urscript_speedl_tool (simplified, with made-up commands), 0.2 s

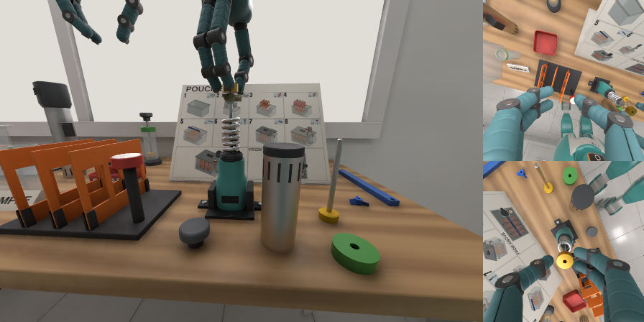R -16 -55 279, 1 100 1, -49 1 -87, 30, tips 0 -24 145, 12 23 147, -12 24 147. L -230 -142 321, 0 100 0, 98 0 17, 31, tips 0 25 145, 12 -23 146, -12 -23 146. Base. Camera 165, 0 26 97, 100 0 0

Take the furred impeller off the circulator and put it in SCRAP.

right: speedl(in_tool([0.002, -0.003, -0.002, -0.02, 0.01, 2.07]), a=5)
right: rq_move(195)
right: set_thumb([0.000, 0.000, 0.000])
right: set_index([0.000, 0.000, 0.000])
right: set_middle([0.000, 0.000, 0.000])
left: speedl(in_tool([0.000, 0.000, 0.000, 0.00, 0.00, 0.00]), a=5)
left: rq_move(192)
left: set_thumb([0.000, 0.000, 0.000])
left: set_index([0.000, 0.000, 0.000])
left: set_middle([0.000, 0.000, 0.000])
set_base([0.000, 0.000, 0.00])
